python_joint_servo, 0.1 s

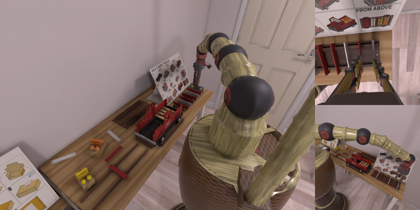R joints 76 83 0 35 0 63 -57, 236 -812 91, 0 2 -100, -32 -95 -1, 30. Torso joints 422. Base. Camera 156 475 799, 25 -76 -60, -95 -32 1
arm.servo_j([1.323, 1.444, -0.004, 0.612, 0.001, 1.099, -0.998])
arm.gripper.move(0.030)
torso.move(0.422)
base.move(0.000, 0.000, 0.000)

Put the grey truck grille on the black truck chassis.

arm.servo_j([1.328, 1.532, -0.048, 0.509, -0.002, 1.142, -1.039])
